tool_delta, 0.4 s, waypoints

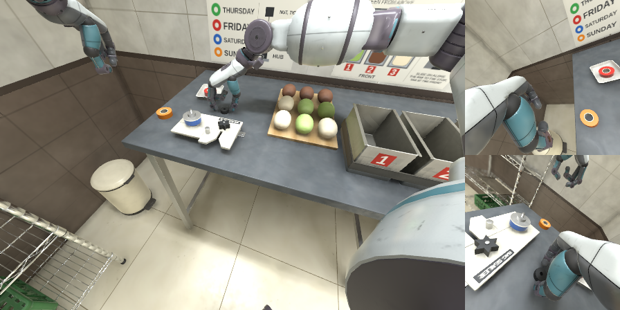R -34 345 574, 0 100 -1, -99 0 14, 24, tips 21 27 153, 22 89 155, 9 54 93. L -359 190 526, -1 100 1, 22 1 -97, 19, tips 24 -30 133, 25 -85 135, 9 -54 93. Base. Camera 1226, 0 73 68, 100 0 0

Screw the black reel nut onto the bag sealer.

R500500500500500500487t500510500i501490500m500500500 L500500500i500500500m500500500 B500500500
